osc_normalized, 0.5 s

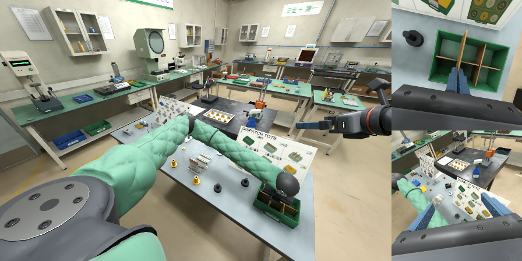R 673 -63 526, 56 63 -54, 76 -65 4, 110. L 643 -66 95, 31 -1 -95, -2 -100 0, 2. Base. Camera 137 49 757, 67 47 -57, 57 -82 -1

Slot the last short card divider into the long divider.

[0.000, 0.000, 0.000, 0.000, 0.000, 0.000, -1.00, 0.003, -0.005, -0.076, 0.000, 0.000, 0.000, 1.00, 0.000, 0.000, 0.000]
